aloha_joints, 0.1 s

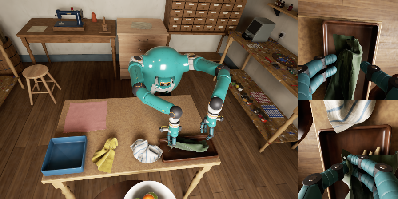R joints 117 31 -65 47 76 -88 -138, 706 -61 77, 22 1 -97, -97 1 -22, 0, tips 0 -4 143, 12 6 145, -12 7 146. L joints 136 48 -108 60 -65 74 36, 684 155 120, 17 -2 -98, 98 1 17, 42, tips 0 30 146, 12 -29 147, -12 -29 147. Torso joints 372. Base. Camera 1262 -337 1000, -71 14 -69, 13 99 7
[2.370, 0.838, -1.877, 1.052, -1.126, 1.296, 0.624, 0.33, 0.000, 0.030, 0.146, 0.012, -0.029, 0.147, -0.012, -0.029, 0.147, 2.034, 0.538, -1.139, 0.827, 1.335, -1.535, -2.415, 0.00, 0.000, -0.004, 0.143, 0.012, 0.006, 0.145, -0.012, 0.007, 0.146, 0.372, 0.000, 0.000, 0.000]

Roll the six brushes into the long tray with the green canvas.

[2.374, 0.850, -1.876, 1.061, -1.127, 1.299, 0.622, 0.34, 0.000, 0.030, 0.146, 0.012, -0.029, 0.147, -0.012, -0.029, 0.147, 2.045, 0.550, -1.134, 0.864, 1.330, -1.547, -2.390, 0.00, 0.000, 0.011, 0.135, 0.012, -0.007, 0.139, -0.012, -0.007, 0.139, 0.372, 0.000, 0.000, 0.000]
